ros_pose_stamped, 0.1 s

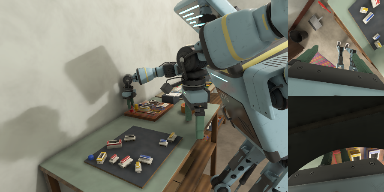R 603 -510 64, 0 0 -100, -57 -82 0, 25. L 345 259 267, 0 0 -100, 0 -100 0, 110. Base. Camera 488 774 539, 1 -95 -30, -100 2 -9
right_pose: {position: {x: 0.6030, y: -0.5100, z: 0.0635}, orientation: {x: -0.955, y: 0.296, z: -0.002, w: 0.000}}
right_gripper: {position: 0.0248}
left_pose: {position: {x: 0.3452, y: 0.2594, z: 0.2674}, orientation: {x: 1.000, y: 0.001, z: 0.001, w: 0.001}}
left_gripper: {position: 0.1100}
base: {forward: 0.0000, left: 0.0000, turn_left: 0.000}

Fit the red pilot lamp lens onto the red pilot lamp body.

right_pose: {position: {x: 0.6029, y: -0.5106, z: 0.0589}, orientation: {x: -0.955, y: 0.296, z: -0.002, w: 0.000}}
right_gripper: {position: 0.0000}
base: {forward: -0.0002, left: -0.0001, turn_left: 0.000}
